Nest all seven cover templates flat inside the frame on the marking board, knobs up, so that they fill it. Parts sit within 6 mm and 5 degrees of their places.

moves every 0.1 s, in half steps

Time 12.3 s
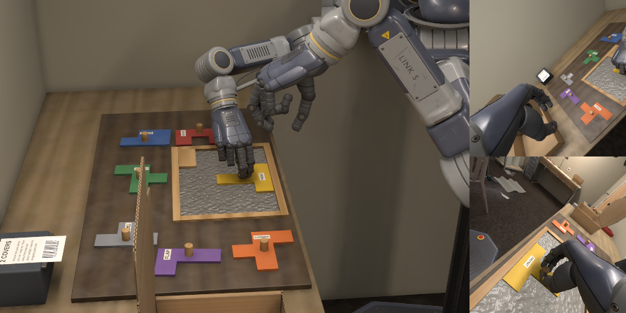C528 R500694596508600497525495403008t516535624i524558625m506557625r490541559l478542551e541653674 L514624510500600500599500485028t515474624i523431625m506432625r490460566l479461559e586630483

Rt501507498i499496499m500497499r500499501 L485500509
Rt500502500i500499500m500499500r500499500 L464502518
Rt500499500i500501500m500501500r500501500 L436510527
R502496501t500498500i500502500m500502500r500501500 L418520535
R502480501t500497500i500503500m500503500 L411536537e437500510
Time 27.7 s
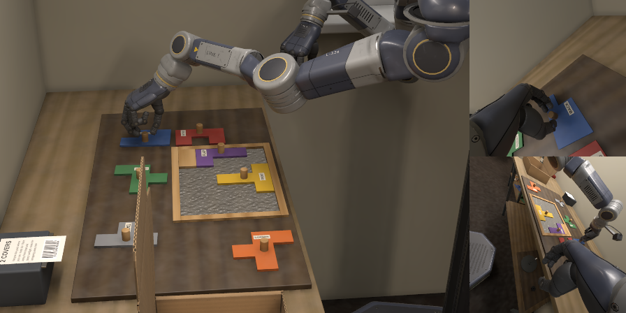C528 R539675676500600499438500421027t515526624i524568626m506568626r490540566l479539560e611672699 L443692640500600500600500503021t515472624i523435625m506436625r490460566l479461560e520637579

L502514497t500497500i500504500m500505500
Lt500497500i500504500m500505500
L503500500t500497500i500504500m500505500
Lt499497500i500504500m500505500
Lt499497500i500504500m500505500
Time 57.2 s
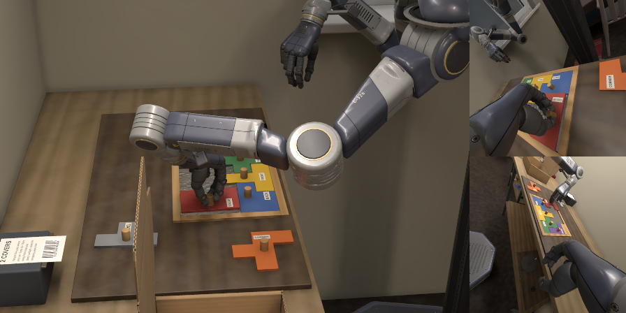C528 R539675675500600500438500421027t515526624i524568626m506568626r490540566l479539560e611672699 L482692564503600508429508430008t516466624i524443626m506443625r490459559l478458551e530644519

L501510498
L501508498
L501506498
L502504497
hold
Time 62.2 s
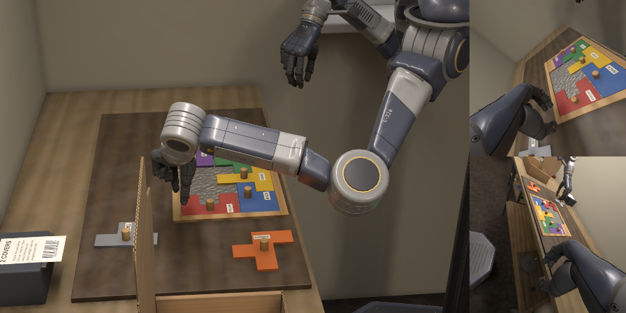C528 R539675675500600500438500421027t515526624i524568626m506568626r490540566l479539560e611672699 L469683555496600504529505404028t515475624i524432625m506432625r490460566l479461559e545650506

L472498481498428499500
L472500481498428499500e525512491
L472500481498428499500e518508493
L470498480501428498500e510508500
L469498481501428498500e502506504
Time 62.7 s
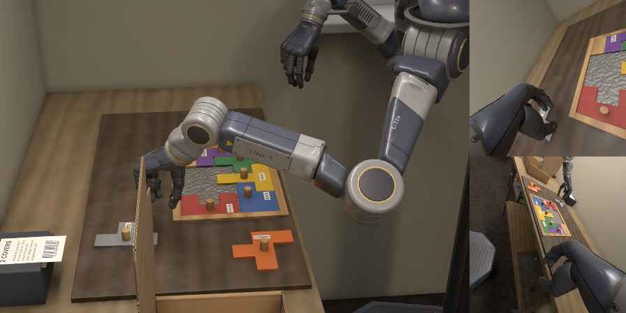C528 R539675675500600500438500421027t515526624i524568626m506568626r490540566l479539560e611672699 L460683549497600501583503444028t515475624i524432625m506432625r490460566l479461559e551653504

L471498482500428497500
L471498482498428499500
L472500481498428499500
L470498480501428498500
L470498480501428498500
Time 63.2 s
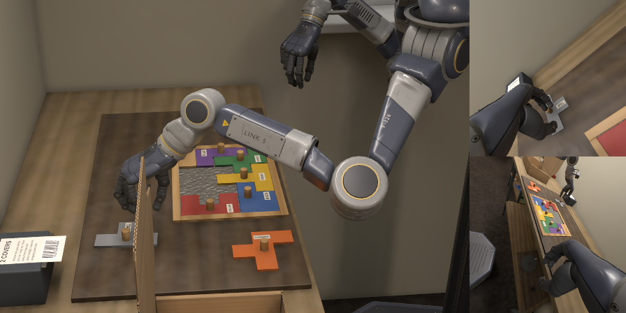C528 R539675675500600500438500421027t515526624i524568626m506568626r490540566l479539560e611672699 L452683543499600500600501508028t515475624i524432625m506432625r490460566l479461559e547654509

L470498480501428498500e454486530
L470498480501428498500e450478532
L473504479500434500500e452482536
L478512483500444500500e459486537
L486520489500460500500
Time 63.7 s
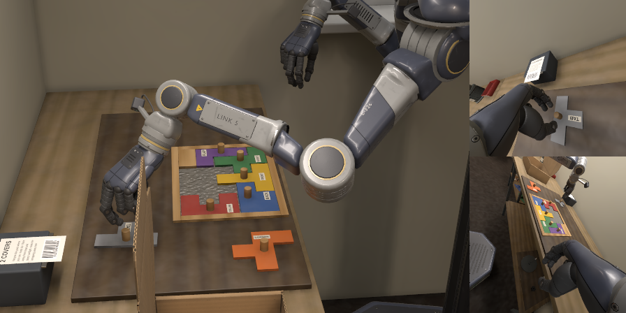C528 R539675675500600500438500421027t515526624i524568626m506568626r490540566l479539560e611672699 L444685538500600500578500562028t515475624i524432625m506432625r490460566l479461559e535651518

L494522495500480500500
L500520497
hold
L503502500500500500500
hold
L502498501
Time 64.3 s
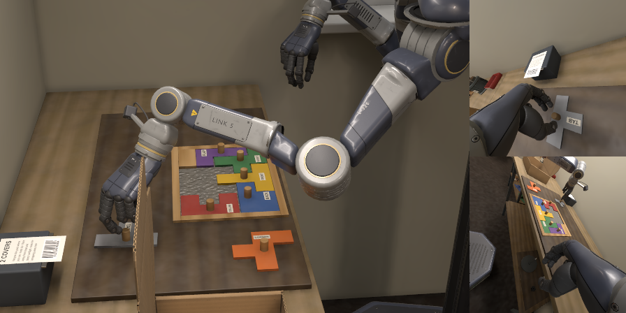C528 R539675675500600500438500421027t515526624i524568626m506568626r490540566l479539560e611672699 L444688538500600500575500567028t515475624i524432625m506432625r490460566l479461559e534651520

L502504501t500495500i500504500m500504500
L502516501
L503524500t500495500i500504500m500505500
L503524500t500496500i500504500m500505500
L503518500t500496500i500504500m500505500
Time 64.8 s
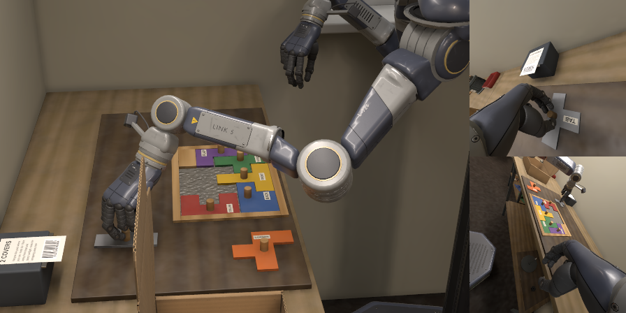C528 R539675675500600500438500421027t515526624i524568626m506568626r490540566l479539560e611672699 L443693538500600500575500566017t515469624i524437625m506437625r490460566l479461559e534653521

L502508501t500496500i500504500m500505500
L503502500t500496500i500504500m500505500
Lt499500500i500505500m500505500
L501500498t500498499i500501500m500501500
Lt500493498i499501499m500502499r500500499l500500499
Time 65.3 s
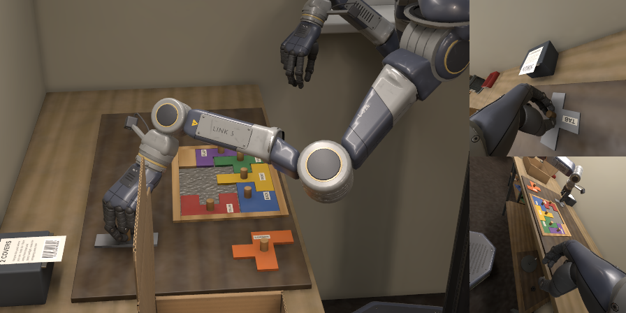C528 R539675675500600500438500421027t515526624i524568626m506568626r490540566l479539560e611672699 L443694538500600500575500566010t515467625i524441626m506443626r490460566l479461559e535653521

Lt501487496i499502498m500503498r500500497l500500497
Li499503499l501500497
L503488500i499505499m499505498r500500497
L503468500r500500497l501499498
L505448506500510500500t501491497i499506498r500500497l500500498
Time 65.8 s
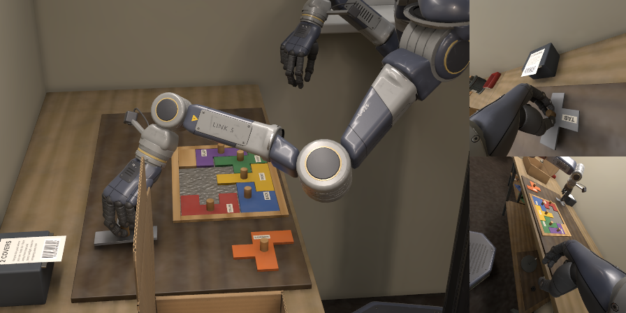C528 R539675675500600500438500421027t515526624i524568626m506568626r490540566l479539560e611672699 L444690538500600500575500566008t515464624i524440626m506442625r490460562l479460555e534652521

L513436520500526500500r500500497l500500498e499482479
L522446534500544500500r500500497l500500498e510490470
L527472544500560500500e524504473
L529490550500570500500r500499498l500499498e531512476
L531498554500574500500e529510479
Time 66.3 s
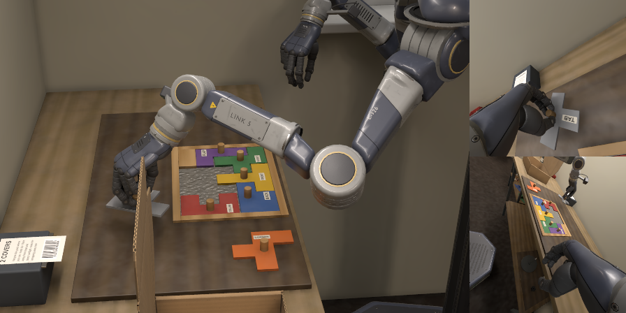C528 R539675675500600500438500421027t515526624i524568626m506568626r490540566l479539560e611672699 L450681549500600500598500521008t515465624i524441625m506443625r490460558l479460552e539652514

L531500554500572500500e523506480
L530498553500572500500t500491498r499499499l500499499
L531498552500572500500
L531498552500572500500
L531498552501574498500r500499499
